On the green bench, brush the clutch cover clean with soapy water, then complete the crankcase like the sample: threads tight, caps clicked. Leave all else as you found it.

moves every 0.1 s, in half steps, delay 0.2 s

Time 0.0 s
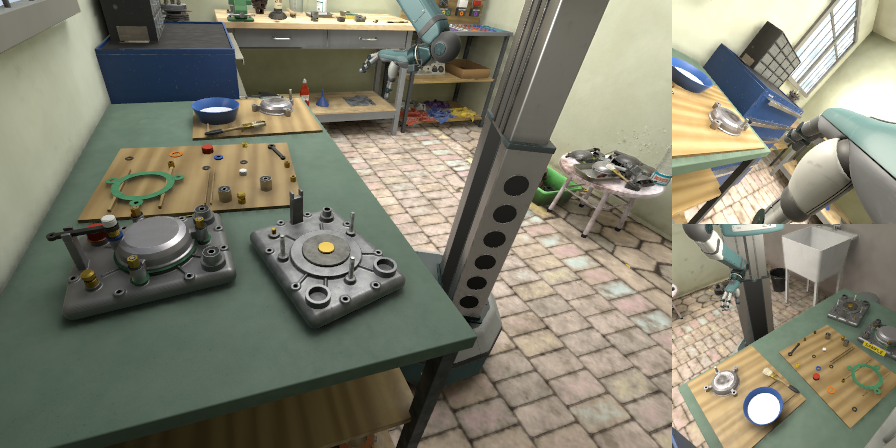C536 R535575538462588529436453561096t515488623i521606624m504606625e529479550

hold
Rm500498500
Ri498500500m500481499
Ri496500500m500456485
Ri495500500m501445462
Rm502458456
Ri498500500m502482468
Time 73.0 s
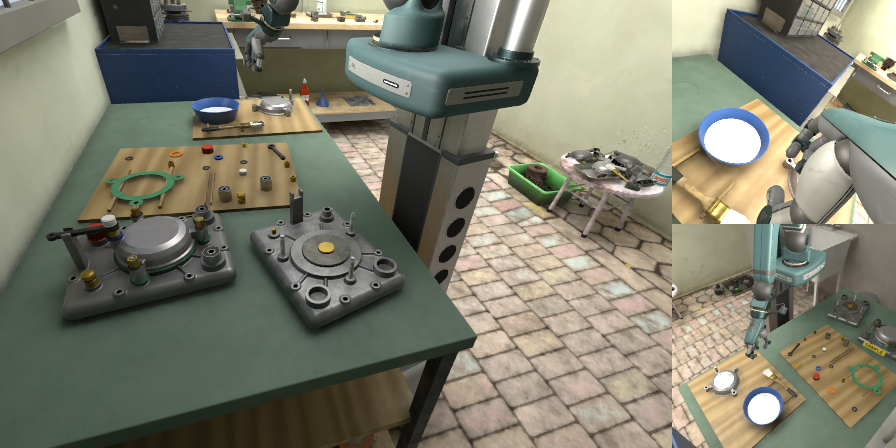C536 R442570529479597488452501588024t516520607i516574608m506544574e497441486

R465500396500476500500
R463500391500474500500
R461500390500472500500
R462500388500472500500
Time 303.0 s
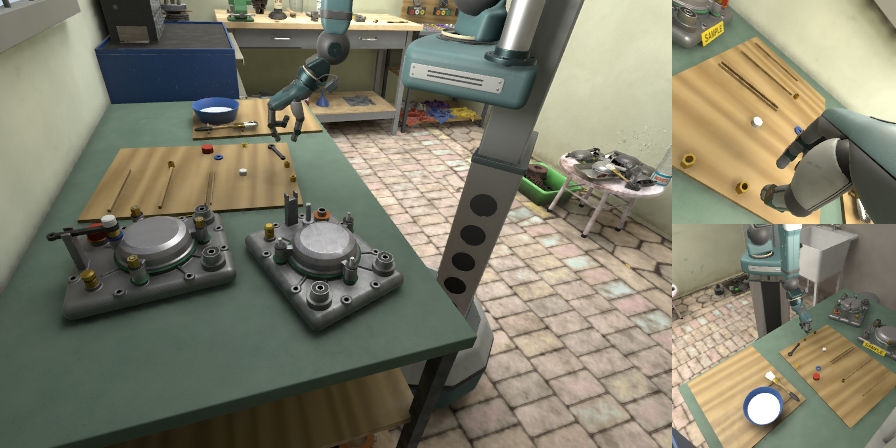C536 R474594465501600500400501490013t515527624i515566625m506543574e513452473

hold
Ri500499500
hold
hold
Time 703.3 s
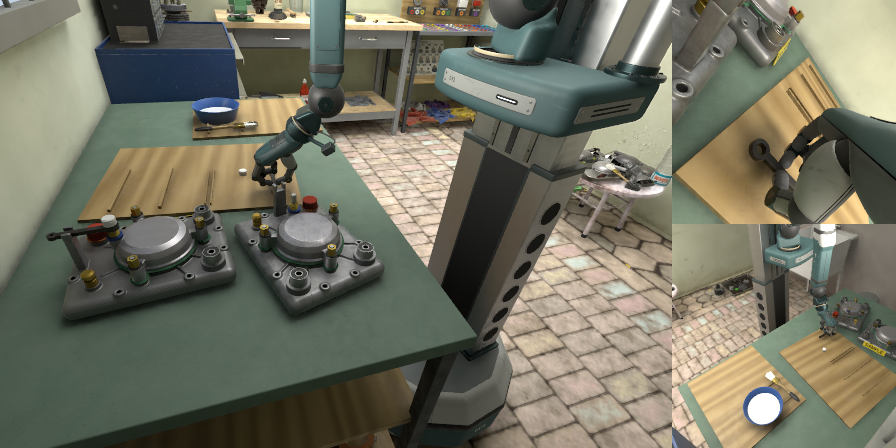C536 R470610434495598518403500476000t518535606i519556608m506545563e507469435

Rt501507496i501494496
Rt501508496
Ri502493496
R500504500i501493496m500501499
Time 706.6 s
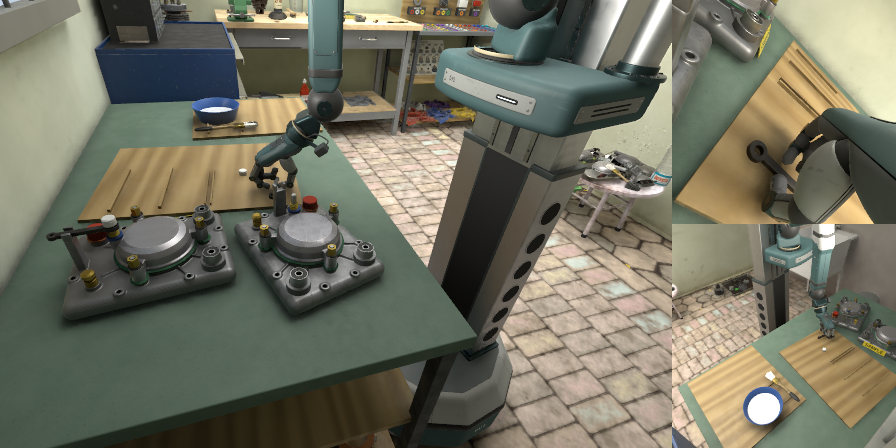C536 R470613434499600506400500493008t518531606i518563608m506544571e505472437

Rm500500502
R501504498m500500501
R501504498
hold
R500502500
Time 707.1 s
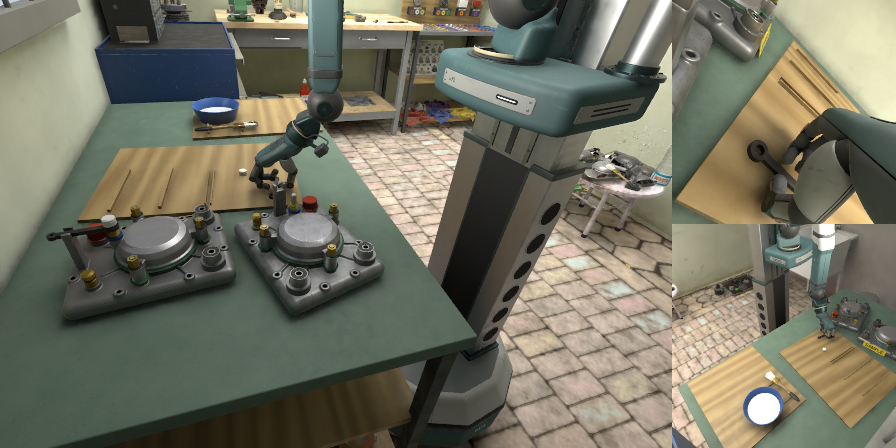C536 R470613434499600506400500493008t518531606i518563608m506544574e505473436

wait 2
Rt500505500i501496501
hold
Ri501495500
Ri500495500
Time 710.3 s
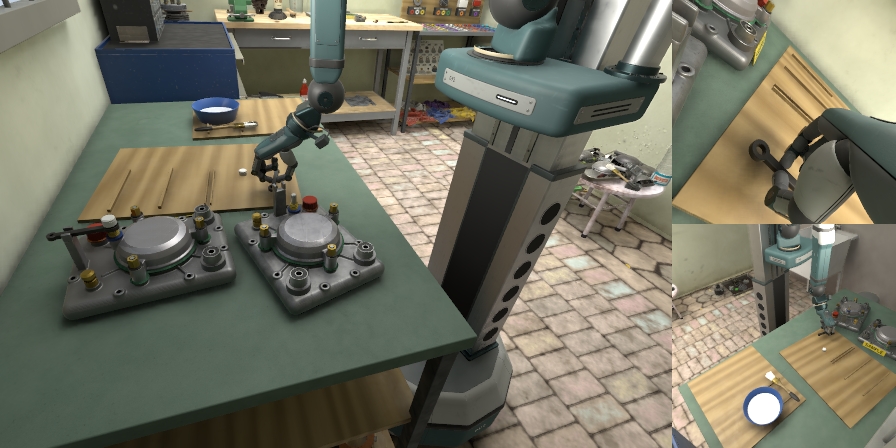C536 R470608434499600506400500493000t518535606i519556608m507545563e507468436

R500432500
R501410498501500498500
R503400486501494498500
R509406469503486499500
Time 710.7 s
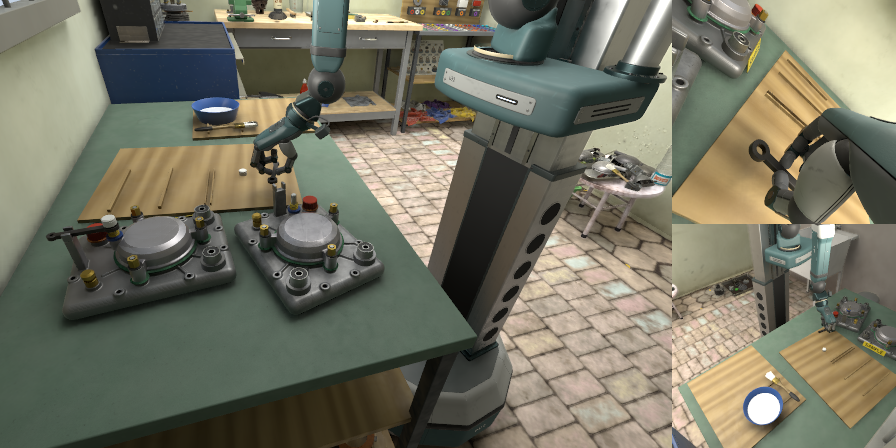C536 R470601434499600506400500493000t518535606i519556608m507545563e511461436

R519436437507474498500
R527470408511460500500
R530492392513454500500
R532498388513452500500
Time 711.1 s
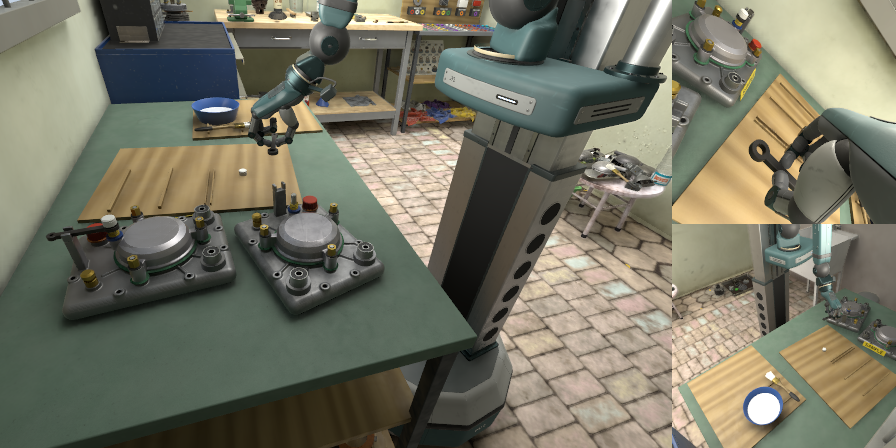C536 R472583428499600509401501484000t518535606i519556608m507545563e525445433

R532498388513452500500
R530500394510456502500
R521508423506468500500
R514518454504482501500
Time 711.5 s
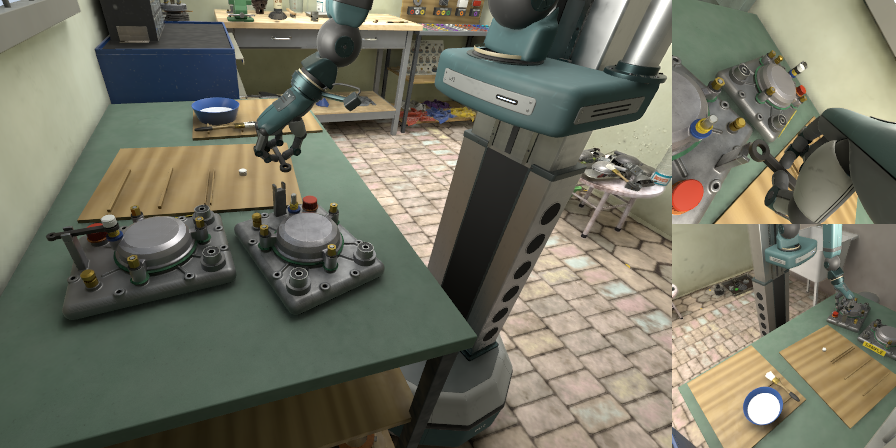C536 R478582407494598517412503452000t518535606i519556608m507545563e528444421

R506516477500492500500
hold
R501500496
hold
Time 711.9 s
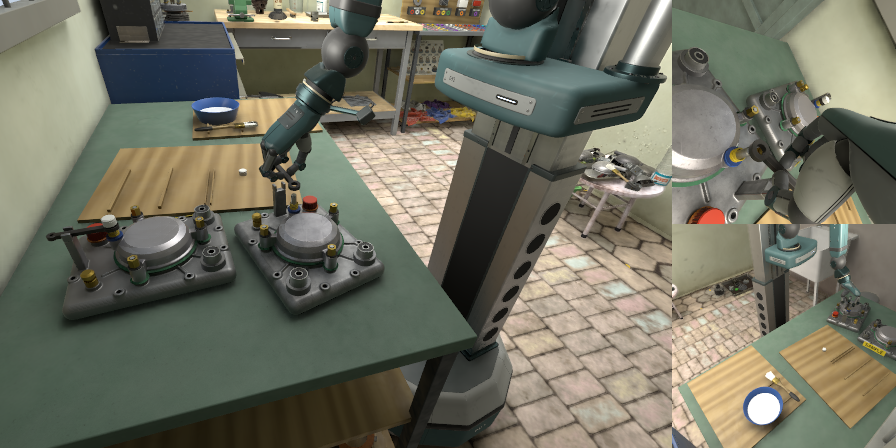C536 R481584396491598520421505439000t518535606i519556608m507545563e528445415

hold
R502506501496506501500
R501512503491510501500
R502516505491512501500
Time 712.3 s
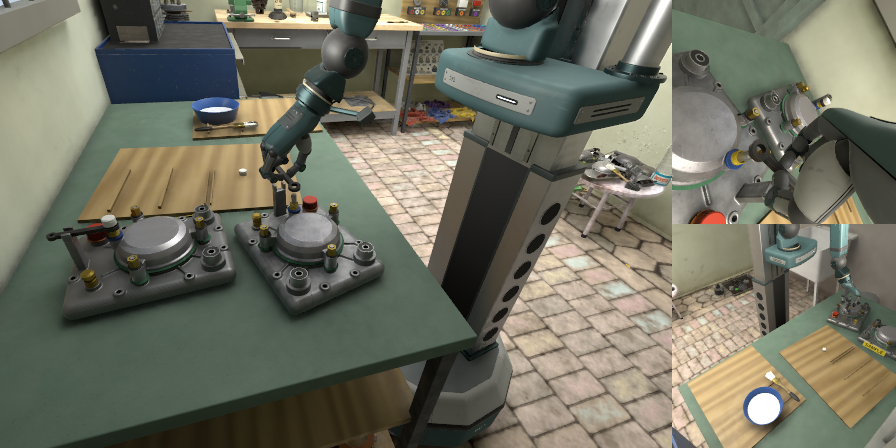C536 R481584396491598520421505439000t518535606i519556608m507545563e528446414

R501514504491510501500
R501514503495506502500
R500510500497502501500
R500508500
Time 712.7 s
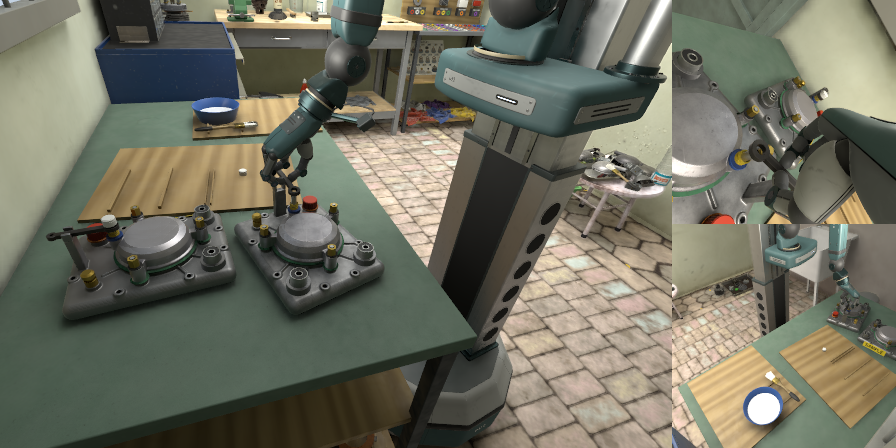C536 R481587396492599515416501445000t518535606i519556608m507545563e526448414

R500506500
hold
hold
hold
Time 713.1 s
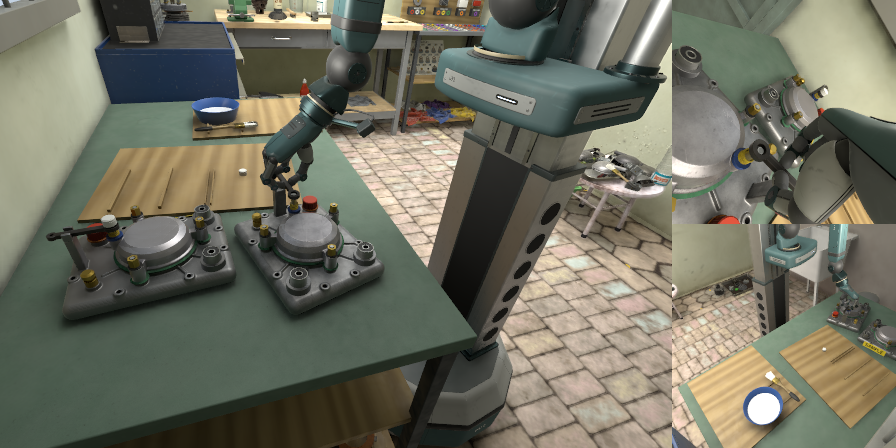C536 R481589396491599514416500446000t518535606i519556608m507545563e524450414

R501502498504494501500
R499504497508490503500
R499508497506490502500
R501510498
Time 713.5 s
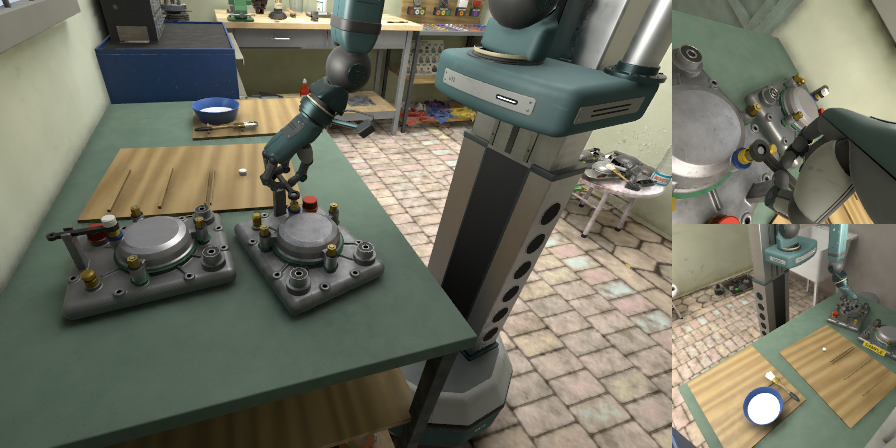C536 R481589396491598514416500445000t518535606i519556608m507545563e524450413

R503512499
R502512501
R500510500
R500506500
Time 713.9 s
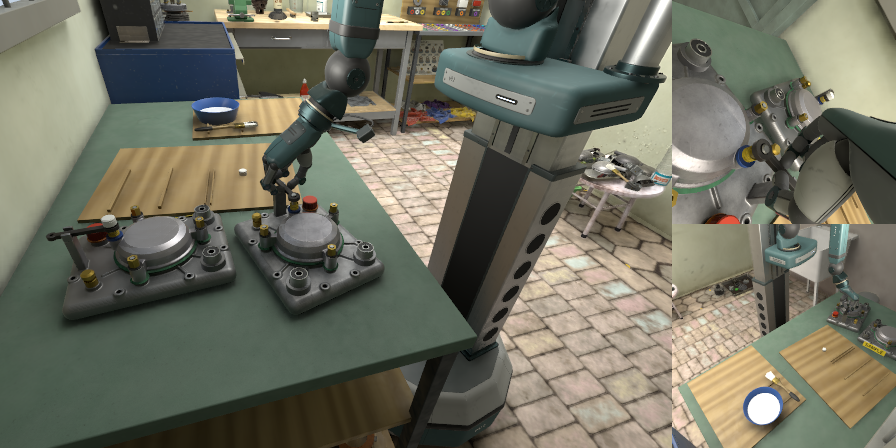C536 R481591396489598517419501442000t517535606i519556608m507545563e523452413

hold
hold
R502500501
hold
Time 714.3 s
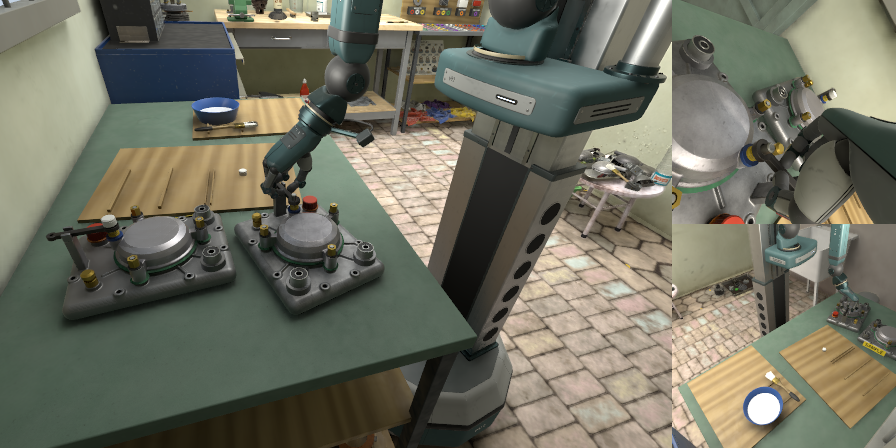C536 R481592396489598517419501442000t517535606i519556608m507545563e522453412

Rt501507496i502492495
Rt500502499i500497499
Rt500499500i500501500
Rt500496501i499503500
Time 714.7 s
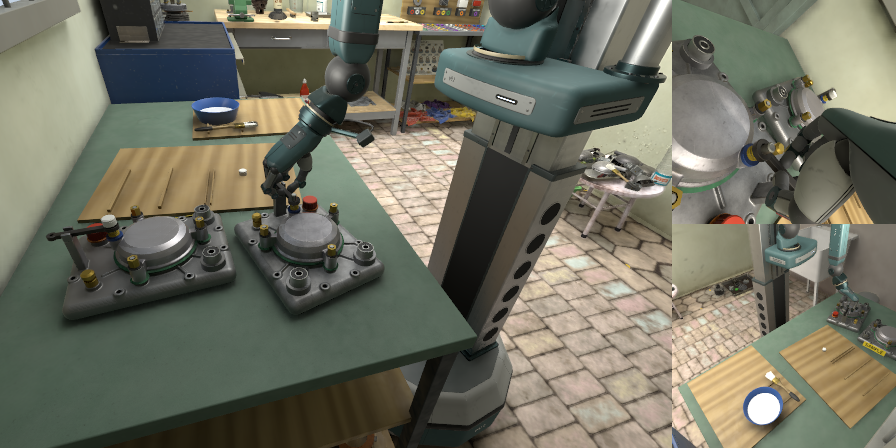C536 R481592396489598517419501442000t517535606i519556608m507545563e522453412

Rt500494501i499506500
Rt500493500i499508499m500499505
Rt500497500m500498507
Ri500503500m500498508
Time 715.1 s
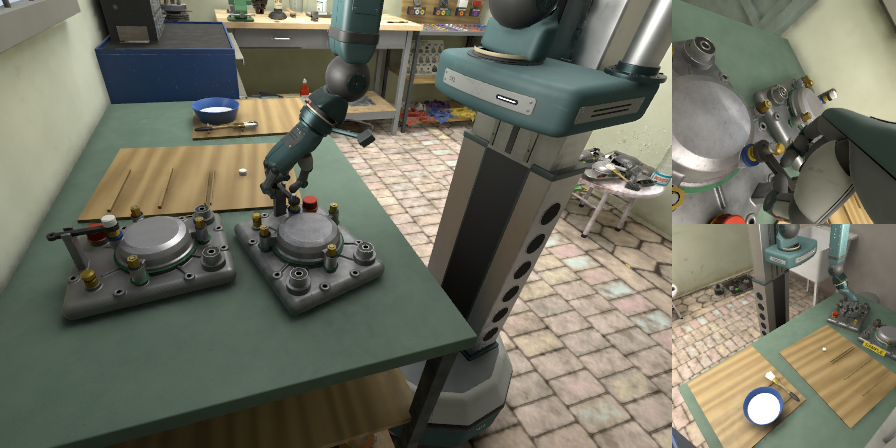C536 R481592396489598517419501442007t517531607i518560608m507545563e522453412

Rm500500506
R500490500m500501504
R500478500m500501503
R500462500
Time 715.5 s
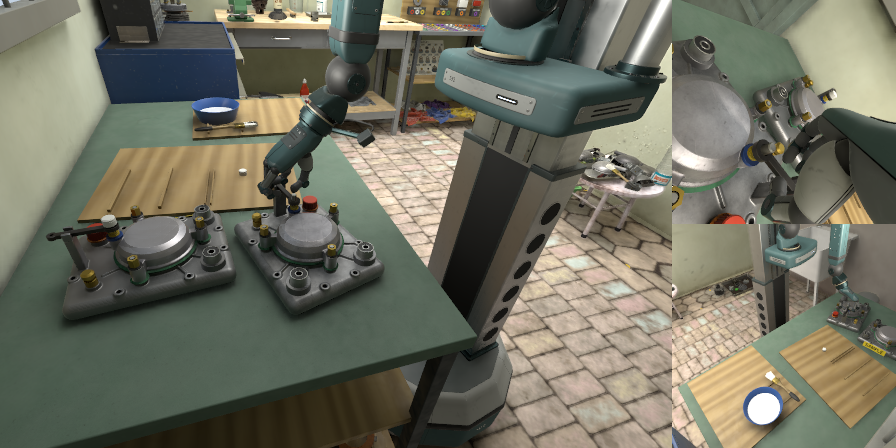C536 R481592396489598517419501442010t517529607i518565608m507543572e522453412

R500454500
R499456502
R499466502
R500482500
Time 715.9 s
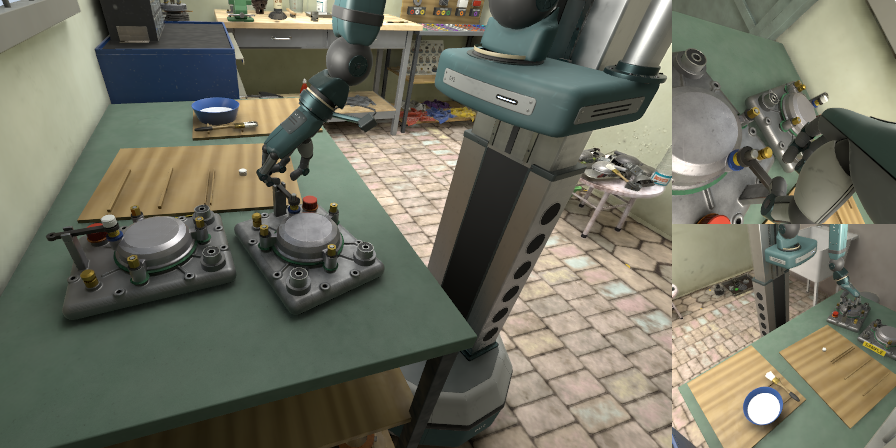C536 R481584396489598517419501442010t517529607i518565608m507544574e526447414

hold
hold
hold
R489502513501506498500t500497500i499503500
R477502528499512497500
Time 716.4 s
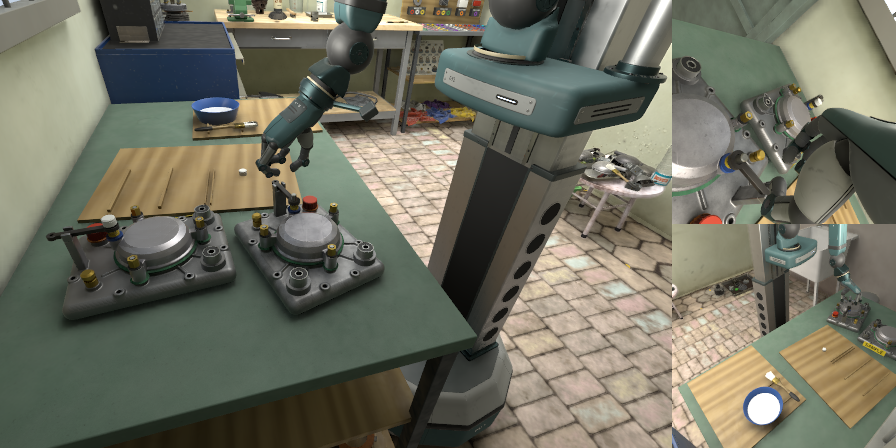C536 R481581396489598517419501442010t517529607i518565608m507544574e530444415

R458502551494524498500
R443502569492532497500
R434504583492536497500
R432504588492538499500
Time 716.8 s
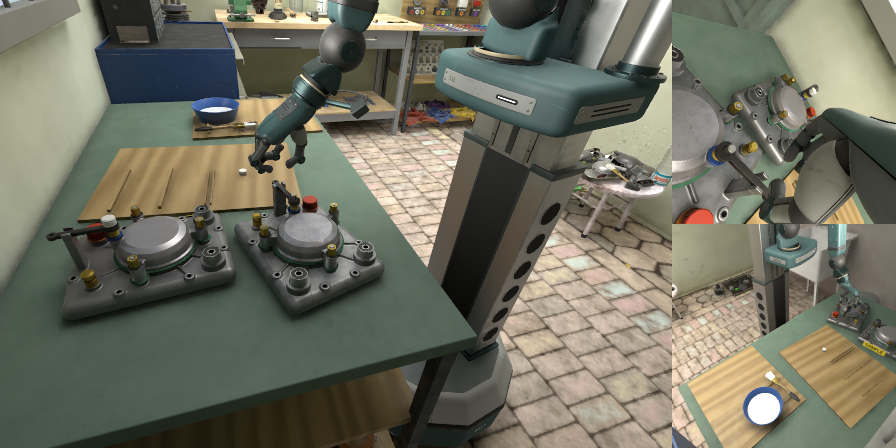C536 R477582401492598516414501449014t517526607i517568608m507544574e528445418

R436504594490538498500
R441502598492538499500
R446502602492536499500
R452504604492536499500
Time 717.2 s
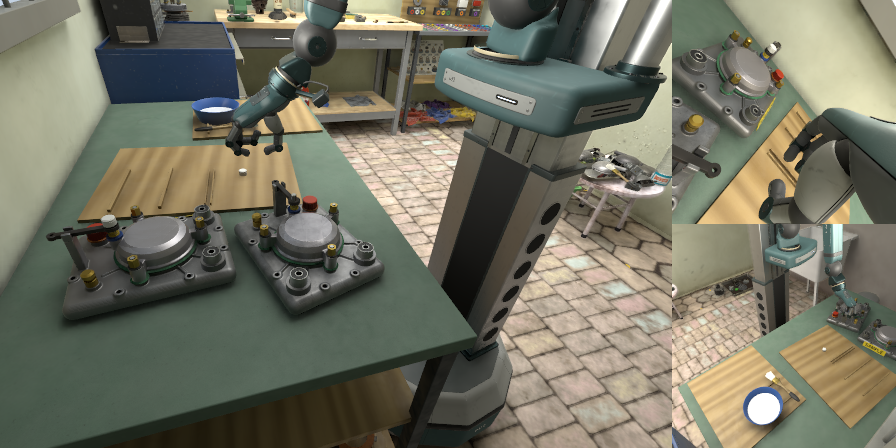C536 R464583418497599511404500473015t517526607i517568608m507544574e523447428

R456506605492536499500
R460510605491534501500
R466532590493528502500
R474558572496522501500
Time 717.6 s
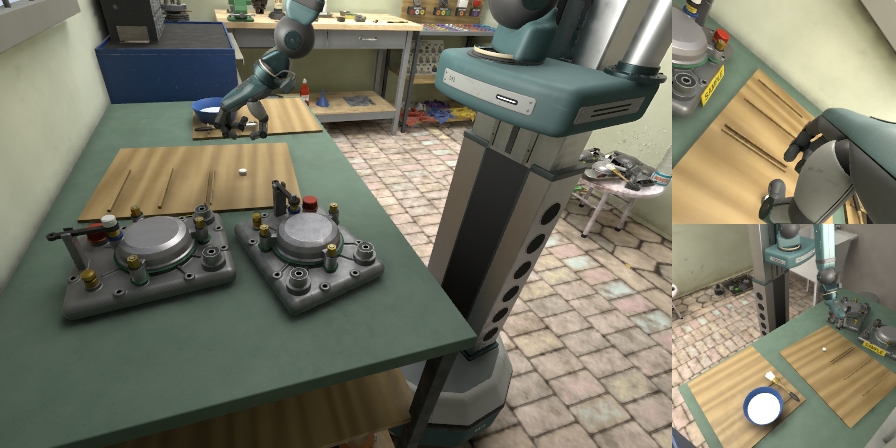C536 R454584438501600504400501499015t517526607i517568608m507544574e519451438

R484580543
R494586521499504502500
R500572506
R501548503
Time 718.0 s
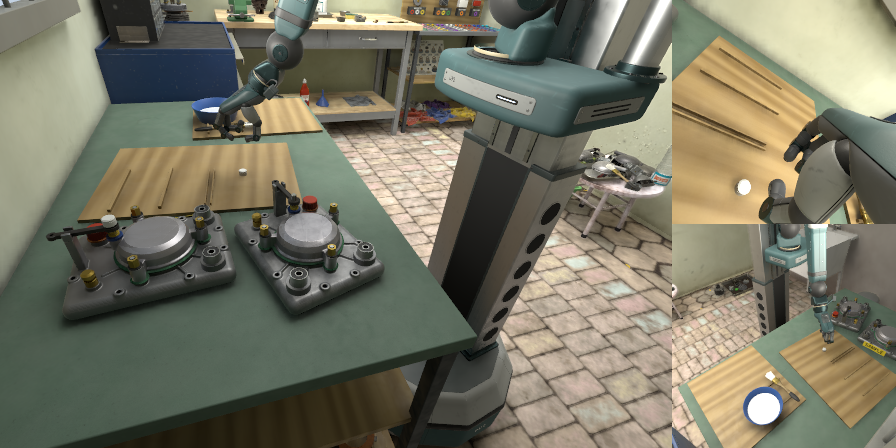C536 R448594452501600500401501515015t517526607i517568608m507544574e512461446

R502524501500500500500
hold
hold
hold
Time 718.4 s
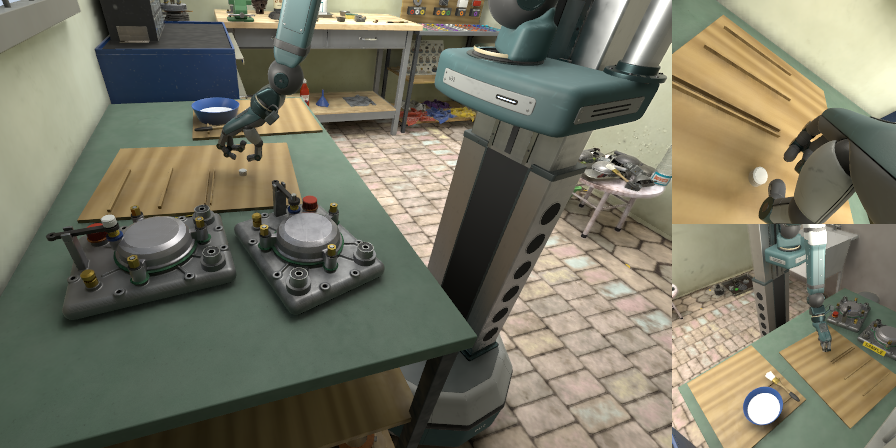C536 R448605453500600500401500515015t517526607i517568608m507544574e507470447

R500510494
R502520490500498500500
R502530488
R502534490499498502500
R501530492
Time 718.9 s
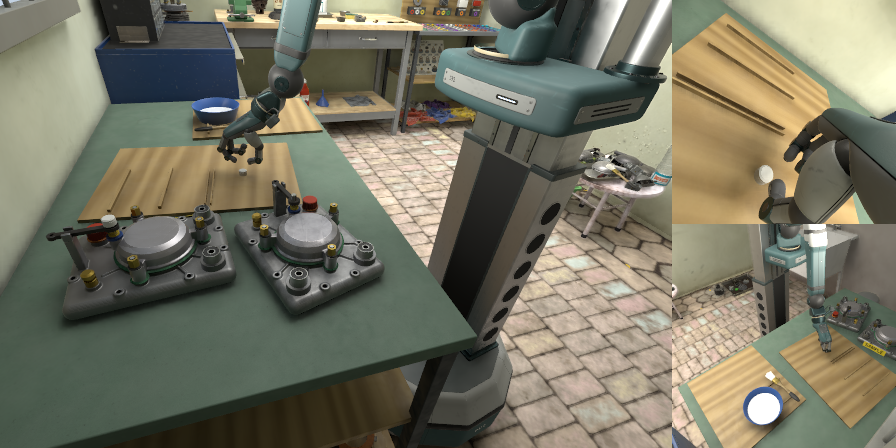C536 R448607452501600500401501515015t517526607i517568608m507544574e506471447

R501522496
R500510500
hold
hold
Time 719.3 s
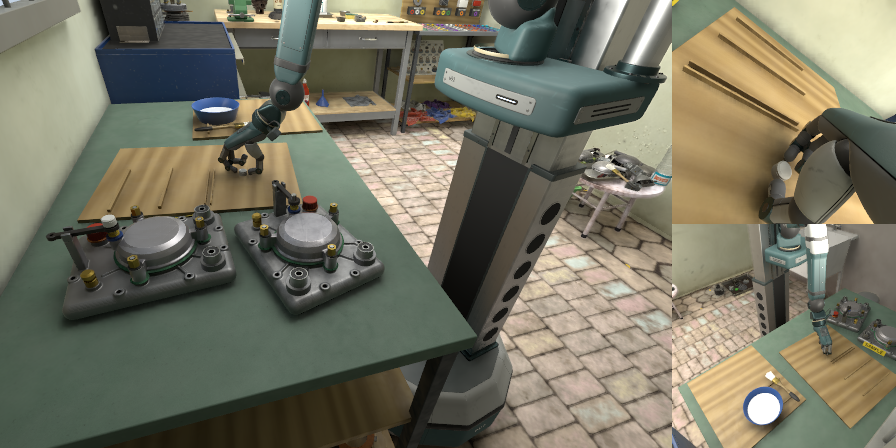C536 R448613450500600500401500514015t517526607i517568608m507544574e504477446

hold
Rt501505500i501495500
hold
Rt500505500i501495500
Ri501495500
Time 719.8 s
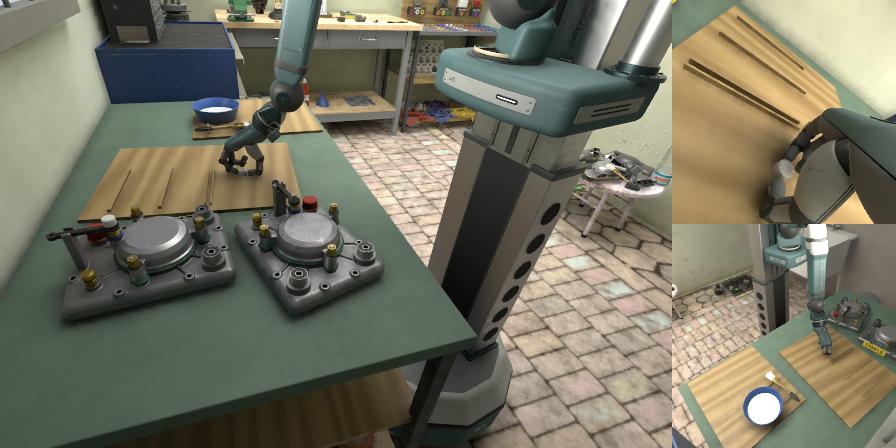C536 R448613450500600500401500514011t518528607i518566608m507544574e504477446

Ri500495500
Rt500498499i500499499
Rt500501498i500497498m500500498
Rt501504497i501496497m500500497
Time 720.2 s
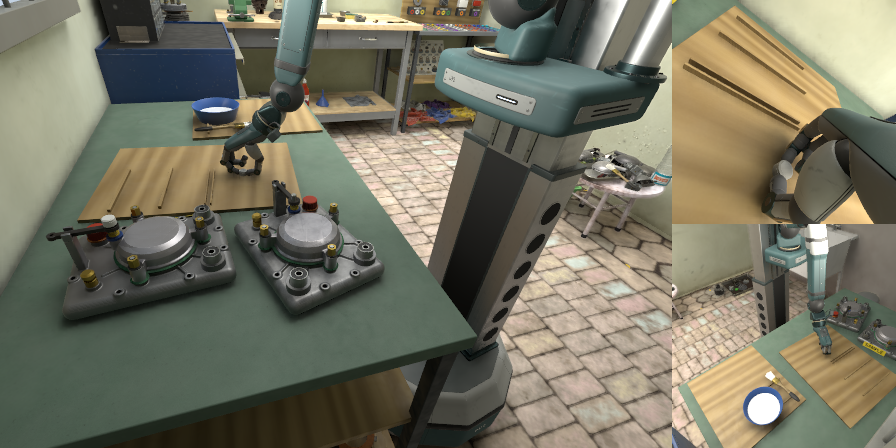C536 R448613450500600500401500514007t517531607i518561609m507544574e504477446

R500494500m500500497
R500482500t501506498i501494498m500500497
R500472500m500500497
R500468500i501493498m500500497
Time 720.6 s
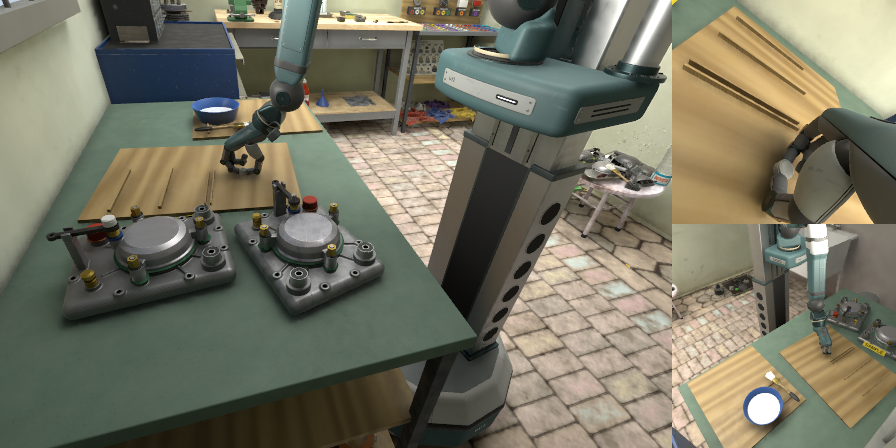C536 R448613450500600500401500514006t518531606i518561607m507544571e504477446

R500474500i501493497m500500497
Rm500500497
hold
Rm500500497
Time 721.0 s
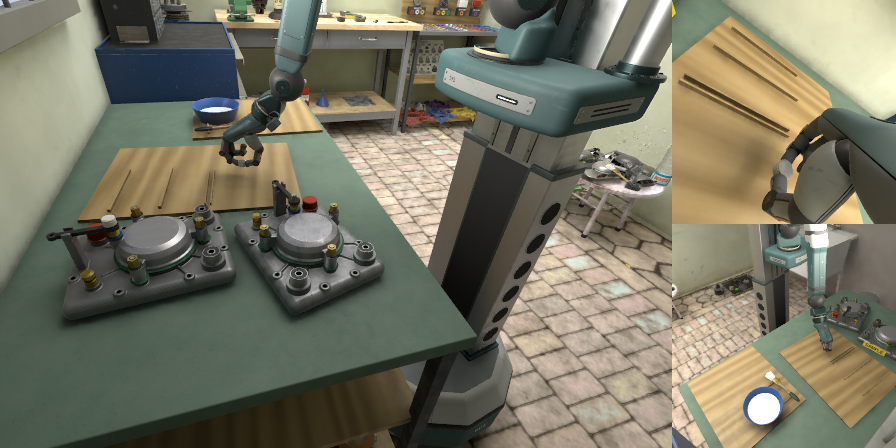C536 R448607450500600500401500514005t518532606i518560608m507544568e506472446

R500500500
R500492500
R500478500t500506497m500501498
R500452500i501492496
R500424500
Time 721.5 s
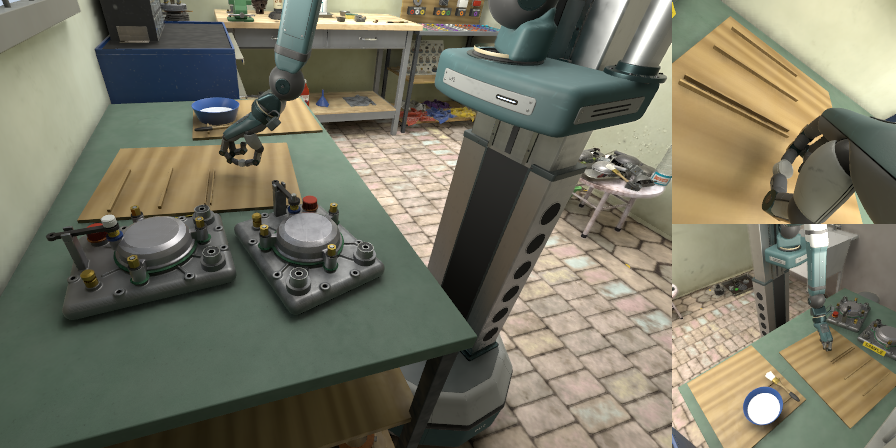C536 R448607450500600500401500514005t518532606i518560608m507544564e507471446

R503408492500498500500
R510406478500494500500
R519426454501490498500
R531460426501484498500
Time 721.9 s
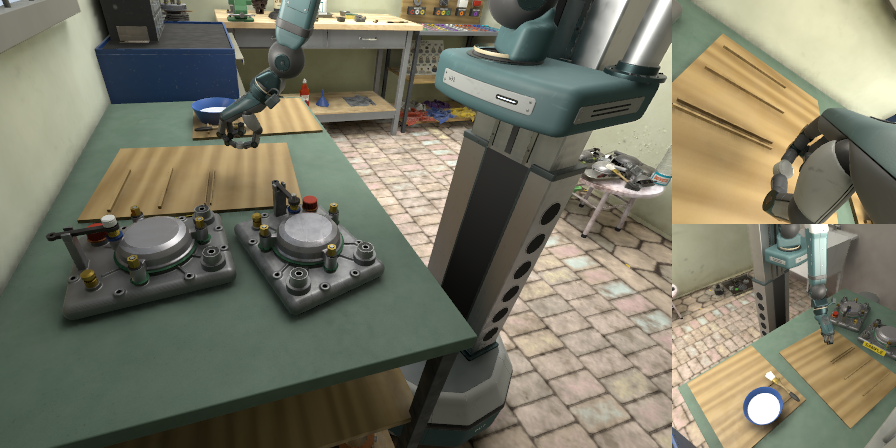C536 R449593450500600500401500514006t518532606i518560608m507545563e513460445

R538488405500480500500
R541500398500478500500
R543500399500478500500
R547500400498478499500
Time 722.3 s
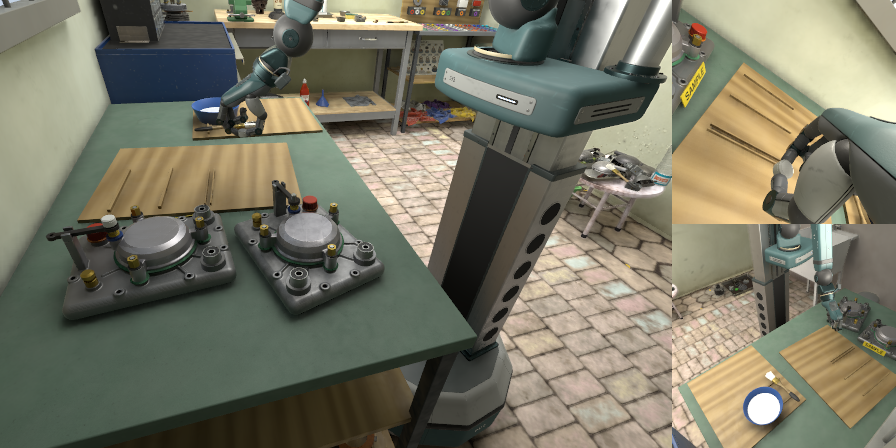C536 R454583437500600500400500504006t518532606i518560608m507545563e520450438

R552500402498478499500
R558500404500476500500
R563500408500476500500
R568502412499476497500
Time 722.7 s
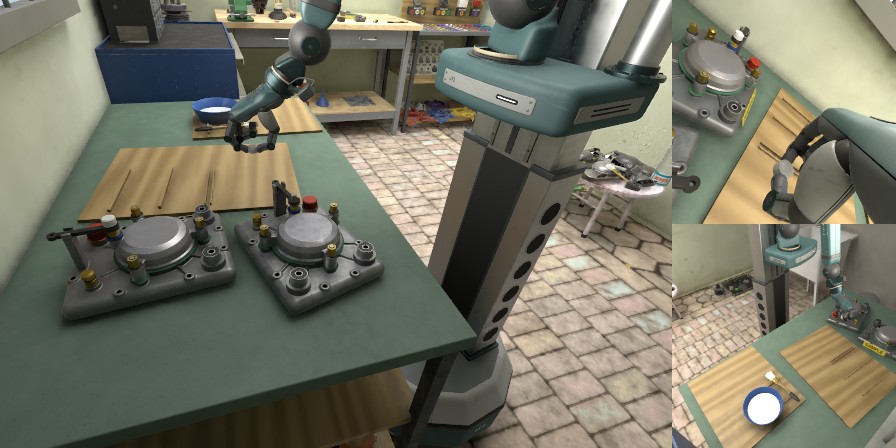C536 R464583417500600500401500488006t518532606i518560608m507545563e523448428

R571500415499476497500
R570500419500476500500
R556506433500480500500
R535516455498486499500
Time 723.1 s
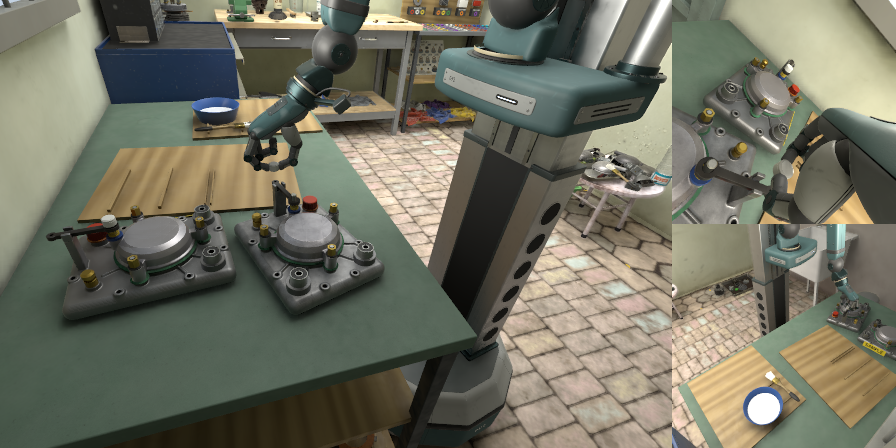C536 R477583400500600501404500471006t518532606i518560608m507545563e527446418

R517518476
hold
R502502494
hold
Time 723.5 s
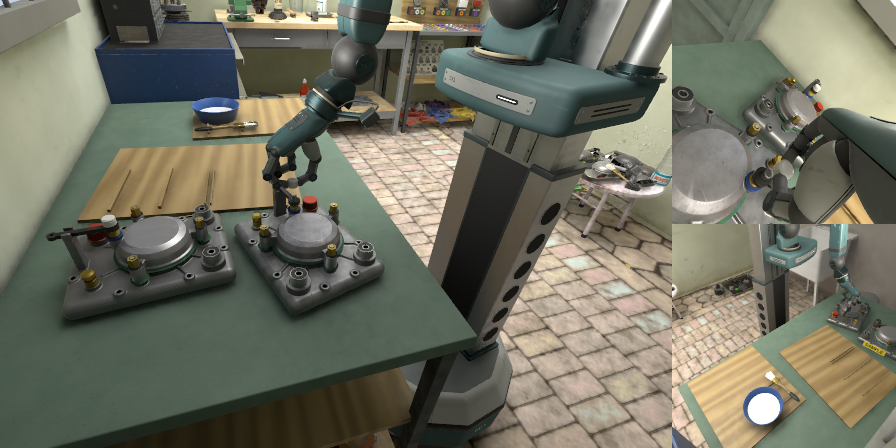C536 R485585390500600500408500461006t518532606i518560608m507545563e528447412

hold
R500506500
R502512501500498500500
R503514499
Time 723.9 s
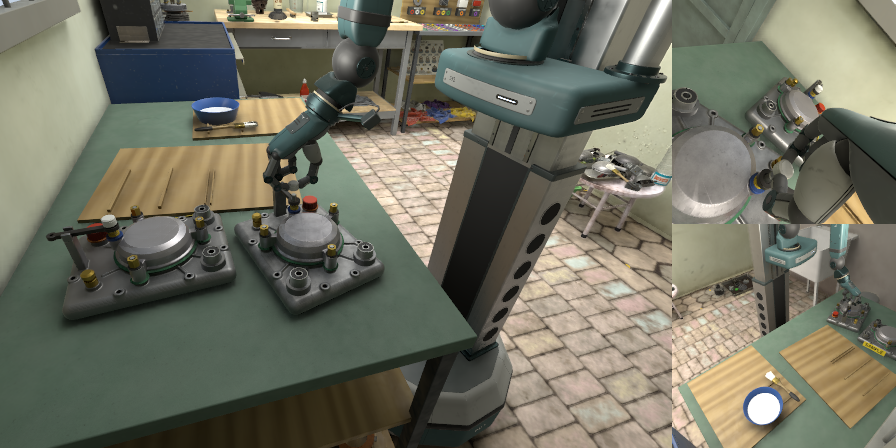C536 R485586389500600500408500461006t518532606i518560608m507545563e528447412

R501512498
R498510499
R500510500
R500508500
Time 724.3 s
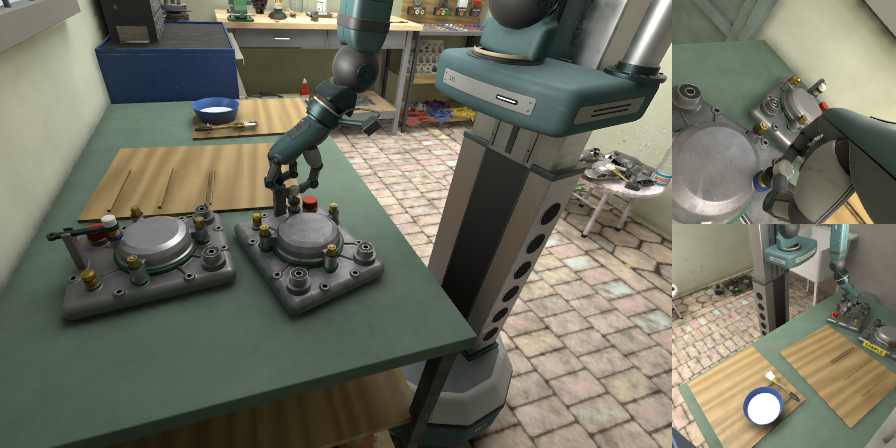C536 R486588389500600500408500460006t518532606i518560608m507545563e526449411

R500506500
R500504500
R500502500500500500500
hold
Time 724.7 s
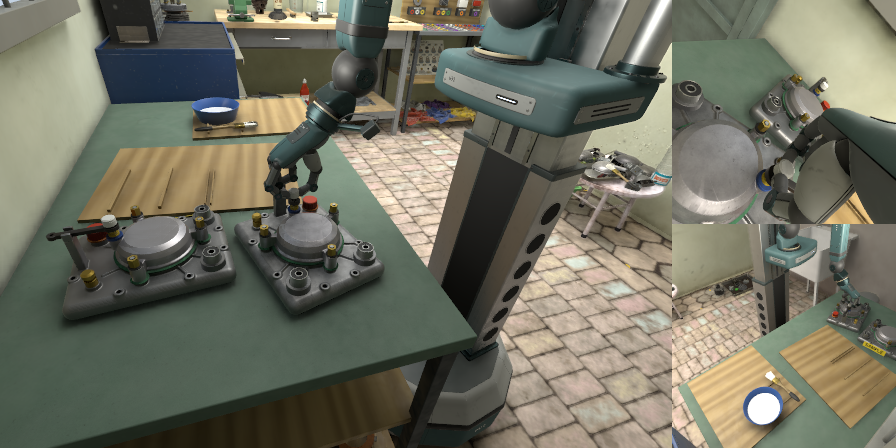C536 R486590389500600500408500460005t517532606i518560608m507545563e525450410

hold
R500502500
R500504500
R500504500
R500504500
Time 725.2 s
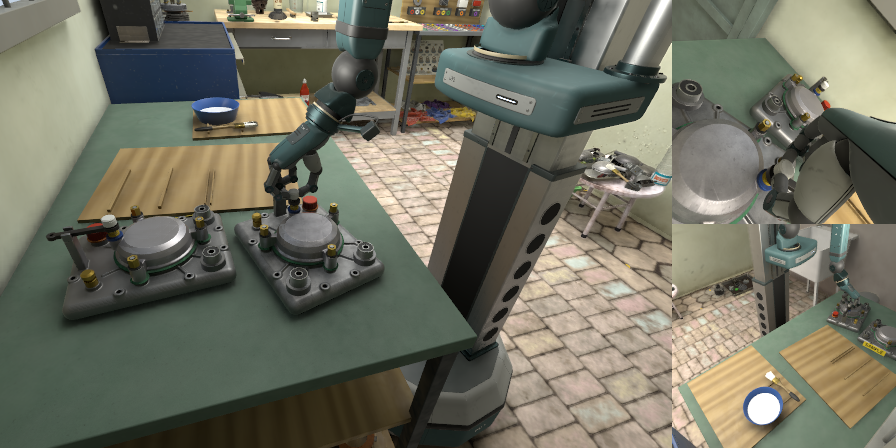C536 R486590389500600500408500460005t517533606i518560608m507545563e524451410

R500504500t502505498
hold
hold
Rt501502499i501496498
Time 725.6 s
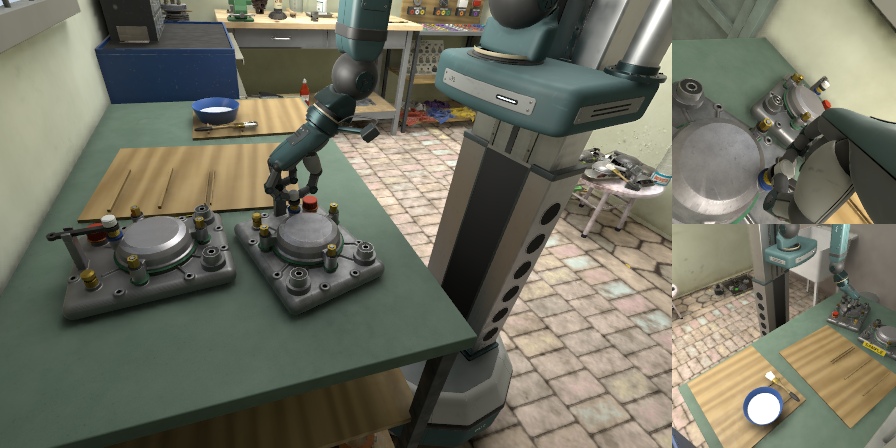C536 R486591389500600500408500460005t517533606i518560608m507545563e524451410

Rt499500500i500500501
Rt500498500i500502500
Rt499495501i499504500
Rt500495500i500504499
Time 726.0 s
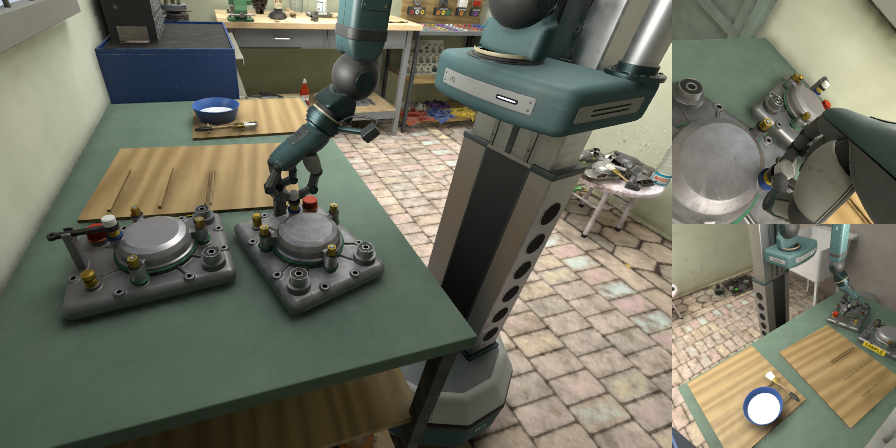C536 R486591389500600500408500460006t518532606i518561608m507545563e524451410

hold
Rt500499500i500502500m500499505
Rm500499506
R499494502m500500507
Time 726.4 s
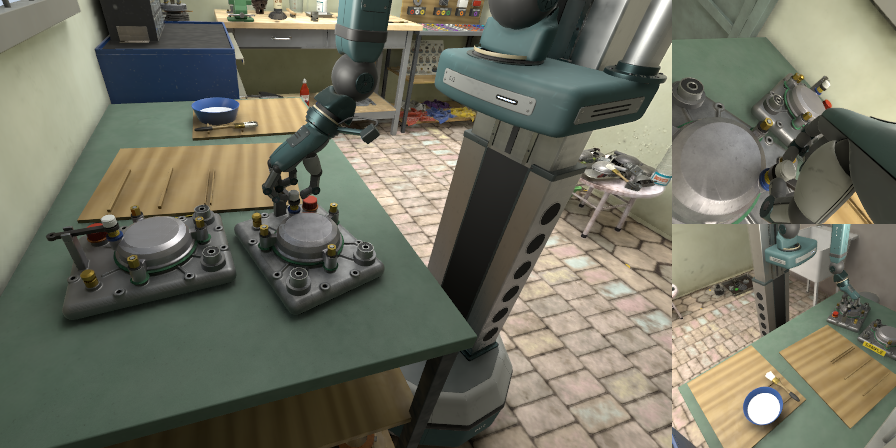C536 R486591389500600500408500460013t517527606i518565607m507545563e524452410

R499486502m500500506
R500476500m500500505
R500468500
R500466500m500500502
